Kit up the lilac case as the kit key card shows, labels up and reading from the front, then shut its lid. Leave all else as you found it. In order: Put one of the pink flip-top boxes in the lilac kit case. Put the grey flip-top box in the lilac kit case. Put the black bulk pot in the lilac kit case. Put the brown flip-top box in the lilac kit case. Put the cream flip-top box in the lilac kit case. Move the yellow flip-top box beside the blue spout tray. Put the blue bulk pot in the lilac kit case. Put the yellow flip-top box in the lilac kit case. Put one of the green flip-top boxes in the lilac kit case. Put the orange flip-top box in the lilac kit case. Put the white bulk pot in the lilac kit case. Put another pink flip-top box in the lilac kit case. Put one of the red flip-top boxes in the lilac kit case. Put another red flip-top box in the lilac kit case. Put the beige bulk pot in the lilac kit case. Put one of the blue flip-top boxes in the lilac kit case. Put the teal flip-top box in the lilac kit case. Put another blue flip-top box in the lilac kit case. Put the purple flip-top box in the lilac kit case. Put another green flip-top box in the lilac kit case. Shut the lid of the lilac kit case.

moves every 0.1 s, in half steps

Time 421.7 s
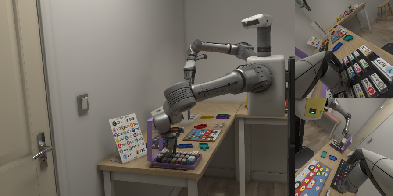C509 R569566799499600499456499410029t513519634i516582636m507547580r489543571e663521816 L525643665500600500467500406018t515473633i517427635m507452567r489453560e529552566

L502498499t498488497
Lt498488497
Lt499494499i501506499
L502496499t500499500i500501500
Lt500501500i500499500
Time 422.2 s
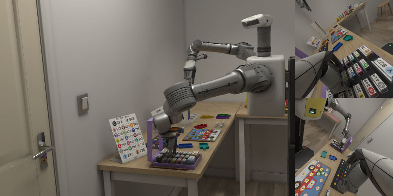C509 R569566799499600499456499410029t513519634i516582636m507547580r489543571e663521816 L525642666500600500467500406019t515474634i517426635m507452567r489453560e529552566

hold
L501498497t500501500i500499500
Lt500501500i500499500
L501492497t500502500i500498500
